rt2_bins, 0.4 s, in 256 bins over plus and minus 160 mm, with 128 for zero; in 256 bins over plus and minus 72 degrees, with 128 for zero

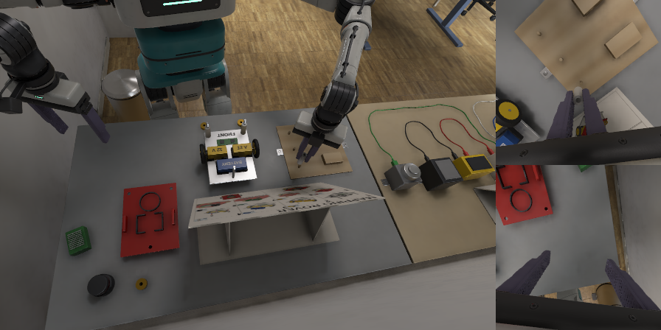R 340 -329 183, 0 0 -100, -54 -84 0, 102. L 546 243 88, 0 0 -100, 68 73 0, 16. Base. Camera 813 -123 736, -40 25 -88, 37 93 10

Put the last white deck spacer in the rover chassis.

0 128 128 128 128 128 128 53 122 64 167 128 127 110 255 128 128 128
